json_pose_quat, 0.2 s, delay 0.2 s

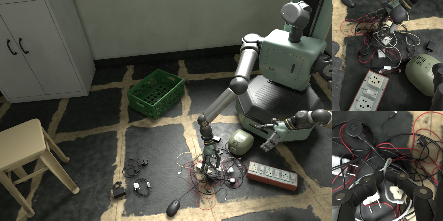R 676 -68 78, 33 55 -77, 92 -36 14, 0, tips 0 -15 145, 23 84 143, 0 3 147, -23 84 143. L 486 102 307, 50 -58 -64, -77 -64 -1, 126, tips 0 76 145, 23 -74 147, 0 -74 147, -23 -74 147. Camera 1421 383 1405, -48 -54 -69, -68 73 -9
{"right": {"position": [0.676, -0.068, 0.078], "rotation": [0.133, -0.764, -0.549, -0.313], "gripper": 0.000, "thumb": [0.000, -0.015, 0.145], "index": [0.023, 0.084, 0.143], "middle": [0.000, 0.003, 0.147], "ring": [-0.023, 0.084, 0.143]}, "left": {"position": [0.486, 0.102, 0.307], "rotation": [0.174, 0.820, -0.386, 0.386], "gripper": 0.126, "thumb": [0.000, 0.076, 0.145], "index": [0.023, -0.074, 0.147], "middle": [0.000, -0.074, 0.147], "ring": [-0.023, -0.074, 0.147]}}

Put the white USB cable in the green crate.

{"right": {"position": [0.694, -0.065, 0.079], "rotation": [0.133, -0.764, -0.544, -0.321], "thumb": [0.000, -0.006, 0.142], "index": [0.023, 0.089, 0.140], "middle": [0.000, -0.009, 0.140], "ring": [-0.023, 0.089, 0.140]}, "left": {"rotation": [0.174, 0.820, -0.386, 0.385]}}
